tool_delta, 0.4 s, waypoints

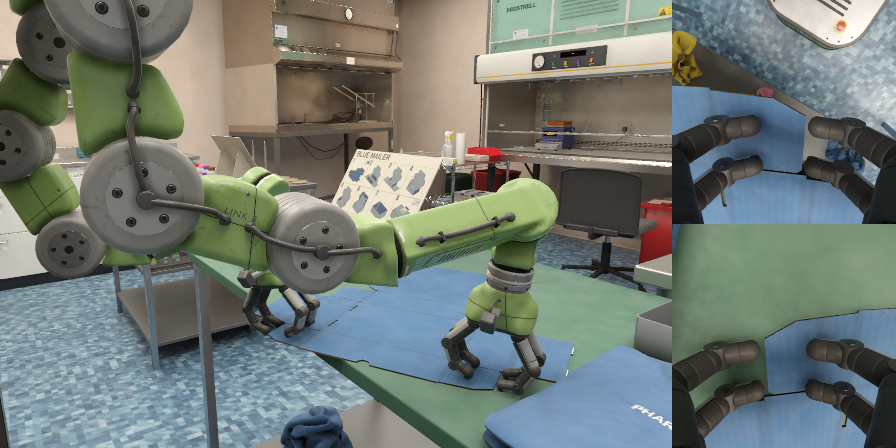R 213 382 681, -12 99 7, -86 -14 49, 33, tips 18 -24 131, 18 24 131, -18 24 131, -18 -24 130. L -99 385 858, 12 99 -7, -86 14 49, 34, tips 18 25 130, 18 -25 131, -18 -25 131, -18 25 131. Base. Camera 383, 0 21 98, 100 1 0

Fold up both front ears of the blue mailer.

R507516502500500500501t500500500i500500501m500500501r500499499 L496495499500500503501i500500500m500500500r500500500 B500500500
